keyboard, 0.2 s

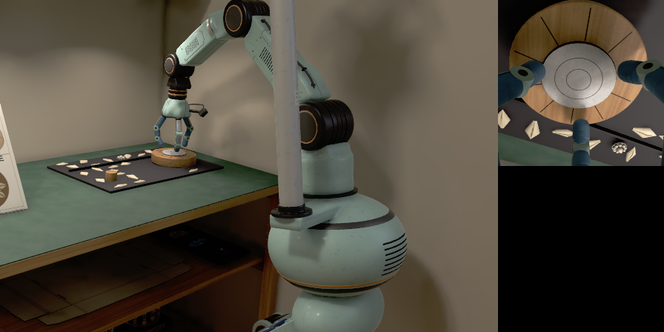R -202 448 1905, -1 100 0, -68 0 -74, 71, tips 0 -44 147, 38 22 146, -38 22 147. Base. Camera 518, 2 25 97, 100 -9 0

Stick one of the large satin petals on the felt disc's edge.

> r14
